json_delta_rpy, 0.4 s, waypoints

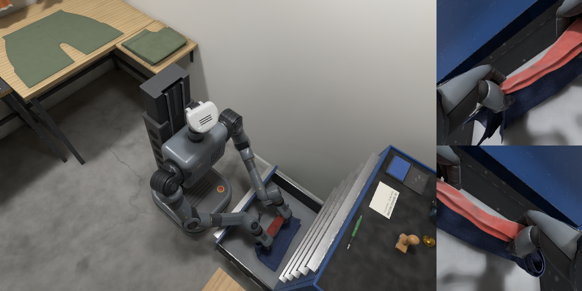R 561 44 260, 11 7 -99, 99 1 11, 1, tips 17 44 121, 25 61 125, 6 61 126, -13 51 119. L 556 215 258, 11 -6 -99, -99 -2 -11, 3, tips 17 -42 122, 25 -62 125, 6 -62 124, -14 -58 121. Base. Camera 510 -469 1880, -31 43 -85, 76 65 6

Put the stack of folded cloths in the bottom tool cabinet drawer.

{"right": {"position": {"x": -7.6, "y": -4.1, "z": -6.4}, "rotation": {"roll": 0.0, "pitch": 2.9, "yaw": 0.0}, "grip": 0.00, "thumb": {"thumb_x": 4.6, "thumb_y": 26.3, "thumb_z": -14.6}, "index": {"index_x": -2.0, "index_y": -22.7, "index_z": -9.9}, "middle": {"middle_x": 0.0, "middle_y": -14.5, "middle_z": -6.8}, "ring": {"ring_x": 0.0, "ring_y": -0.4, "ring_z": -0.2}}, "left": {"position": {"x": -7.3, "y": -3.3, "z": -6.4}, "rotation": {"roll": -0.1, "pitch": 2.4, "yaw": 0.0}, "grip": 0.00, "thumb": {"thumb_x": 4.9, "thumb_y": -29.0, "thumb_z": -15.6}, "index": {"index_x": -2.0, "index_y": 22.5, "index_z": -9.7}, "middle": {"middle_x": 0.0, "middle_y": 10.0, "middle_z": -4.9}, "ring": {"ring_x": -0.1, "ring_y": 2.1, "ring_z": -0.7}}}
